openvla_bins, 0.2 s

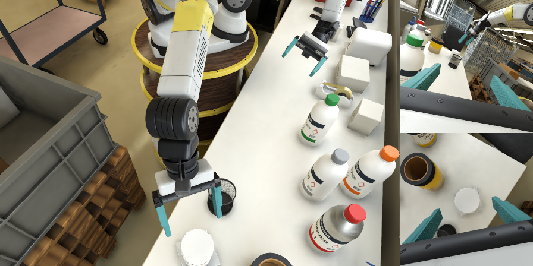R -16 198 571, 12 85 51, -94 26 -23, 110. L 360 -255 911, -60 66 -44, -78 -61 14, 110. Camera 773, 1 -62 -78

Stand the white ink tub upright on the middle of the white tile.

done
